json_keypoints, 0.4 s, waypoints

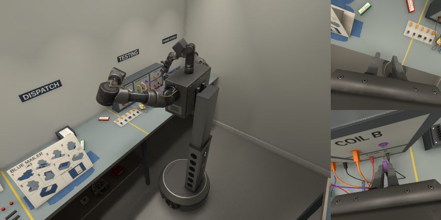R 675 -521 203, 46 -2 -89, -5 -100 0, 11. L 436 392 412, 28 1 -96, 4 -100 0, 30. Base. Camera -520 1079 1231, 46 -64 -61, -81 -58 0
{"right": {"points": [620.3, -518.3, 309.2, 675.9, -505.2, 202.6, 674.5, -535.9, 202.5]}, "left": {"points": [402.1, 390.9, 527.5, 437.1, 367.6, 412.4, 435.1, 417.3, 412.5]}, "base": [0.0, 0.0, 0.000]}

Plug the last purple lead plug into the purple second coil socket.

{"right": {"points": [643.2, -524.3, 308.5, 699.4, -517.0, 202.3, 698.5, -536.9, 202.3]}, "left": {"points": [402.3, 391.2, 527.4, 437.3, 367.9, 412.3, 435.2, 417.6, 412.4]}}
